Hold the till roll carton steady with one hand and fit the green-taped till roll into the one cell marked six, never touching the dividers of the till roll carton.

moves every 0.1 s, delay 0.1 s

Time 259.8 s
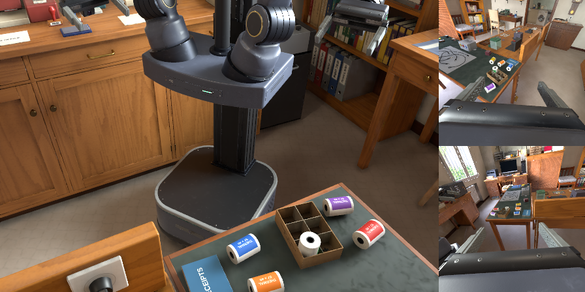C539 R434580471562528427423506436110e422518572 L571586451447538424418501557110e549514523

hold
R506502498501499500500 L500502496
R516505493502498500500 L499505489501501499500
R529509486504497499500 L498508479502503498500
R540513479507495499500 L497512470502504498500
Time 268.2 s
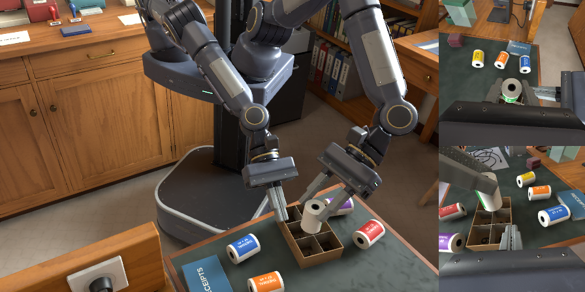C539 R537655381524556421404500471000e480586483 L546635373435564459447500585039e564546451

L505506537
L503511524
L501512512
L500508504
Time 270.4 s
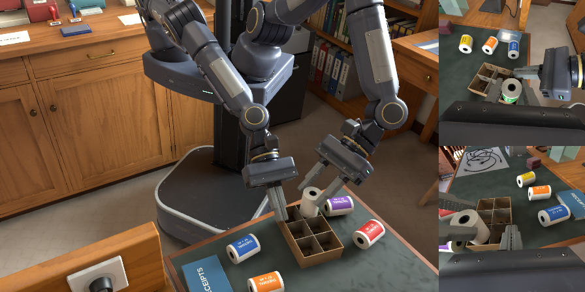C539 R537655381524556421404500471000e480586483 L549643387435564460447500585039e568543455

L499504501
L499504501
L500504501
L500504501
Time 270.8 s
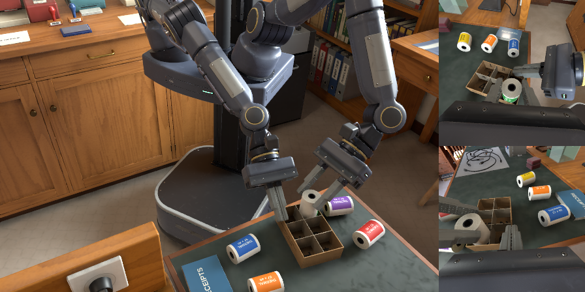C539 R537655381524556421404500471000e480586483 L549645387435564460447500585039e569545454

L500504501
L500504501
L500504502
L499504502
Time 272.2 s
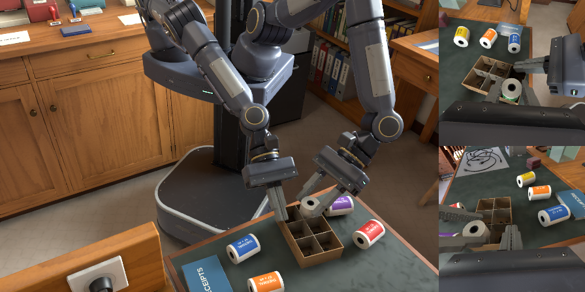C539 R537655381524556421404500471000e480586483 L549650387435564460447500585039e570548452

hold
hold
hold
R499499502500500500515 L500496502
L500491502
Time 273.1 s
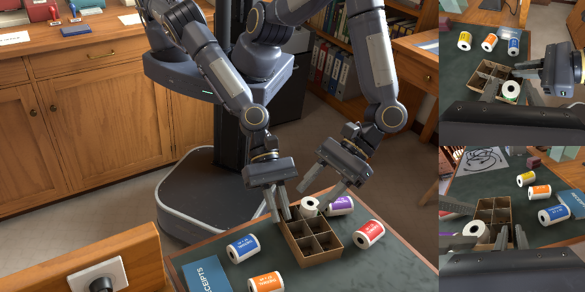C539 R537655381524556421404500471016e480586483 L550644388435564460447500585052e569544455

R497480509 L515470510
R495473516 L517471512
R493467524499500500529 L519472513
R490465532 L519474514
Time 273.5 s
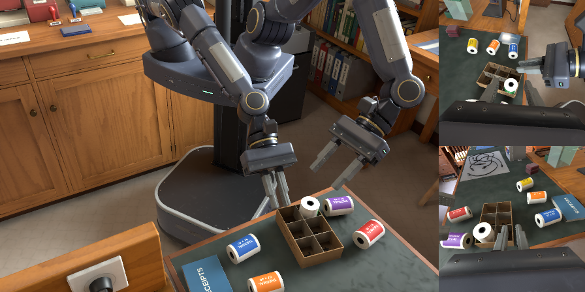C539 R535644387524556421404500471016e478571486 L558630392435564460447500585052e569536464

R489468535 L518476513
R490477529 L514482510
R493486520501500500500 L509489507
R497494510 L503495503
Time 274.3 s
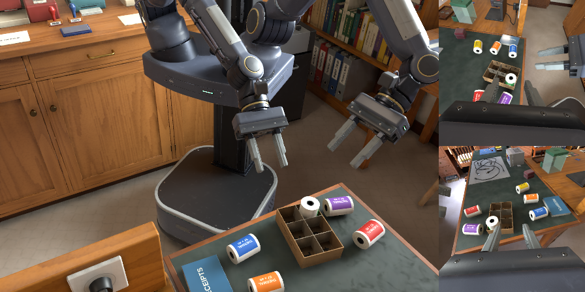C539 R531634399524556421404500471045e474554492 L564622396435564460447500585052e570532469

hold
hold
hold
L500499502
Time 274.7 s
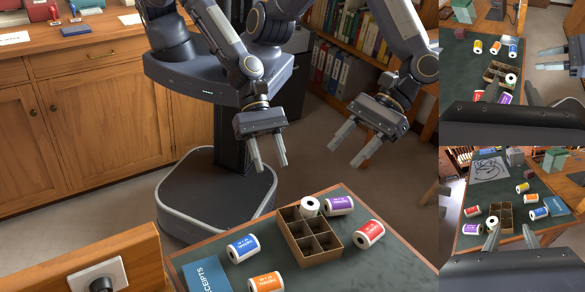C539 R531634399524556421404500471045e474554492 L564622396435564460447500585052e570532469

hold
hold
hold
hold
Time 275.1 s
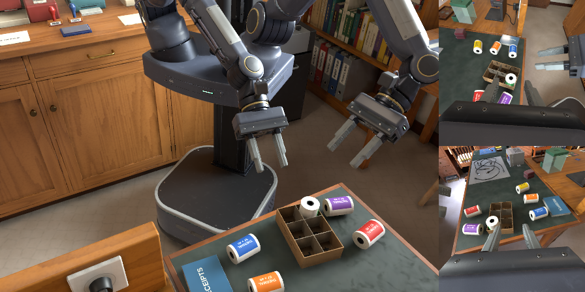C539 R531634399524556421404500471045e474554492 L564622396435564460447500585052e570532469

done
